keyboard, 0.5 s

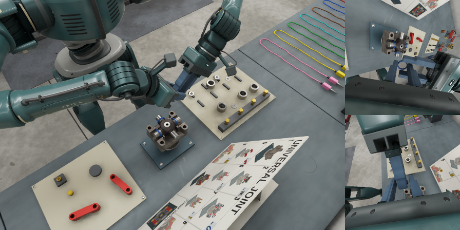R 16 506 416, 56 71 43, 62 -1 -78, 34. L 22 509 420, -55 72 -43, -56 -70 -44, 26. Base. Camera 716, 1 83 55, 100 -1 0

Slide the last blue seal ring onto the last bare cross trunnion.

R> x13 L> z15
